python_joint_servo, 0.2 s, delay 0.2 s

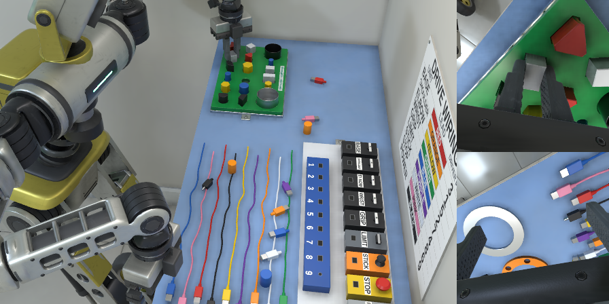R joints 102 72 -92 115 -83 97 -136, 380 -316 982, 0 0 -100, 0 100 0, 110. L joints 91 123 -98 117 88 -82 -52, 193 528 886, 3 -2 -100, 71 70 1, 18. Torso joints 378. Base. Camera 680 -759 1800, -26 68 -69, 93 36 0
right.servo_j([1.783, 1.251, -1.613, 2.008, -1.442, 1.687, -2.379])
right.gripper.move(0.110)
left.servo_j([1.581, 2.151, -1.705, 2.037, 1.535, -1.429, -0.903])
left.gripper.move(0.018)
torso.move(0.378)
base.move(0.000, 0.000, 0.000)

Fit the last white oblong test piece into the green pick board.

right.servo_j([1.786, 1.251, -1.611, 2.008, -1.440, 1.690, -2.380])
left.servo_j([1.592, 2.157, -1.666, 2.044, 1.551, -1.475, -0.903])
left.gripper.move(0.033)
torso.move(0.377)
